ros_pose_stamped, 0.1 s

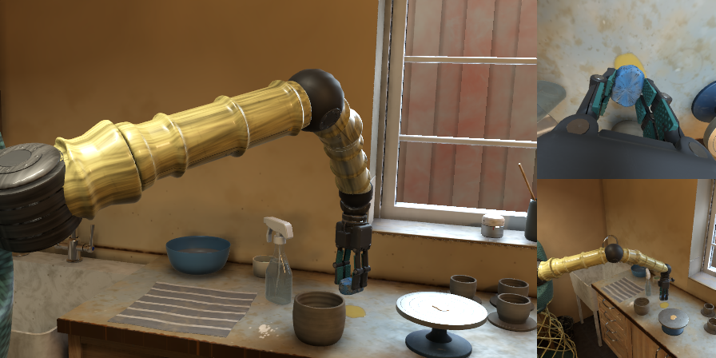R 868 -573 88, -2 0 -100, -51 -86 1, 43. Camera -657 -793 609, 95 28 -17, 29 -96 2
pose: {position: {x: 0.8682, y: -0.5727, z: 0.0885}, orientation: {x: 0.964, y: -0.267, z: -0.012, w: 0.001}}
gripper: {position: 0.0431}

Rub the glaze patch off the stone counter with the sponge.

pose: {position: {x: 0.8760, y: -0.5780, z: 0.0665}, orientation: {x: 0.964, y: -0.266, z: -0.005, w: 0.002}}
gripper: {position: 0.0422}
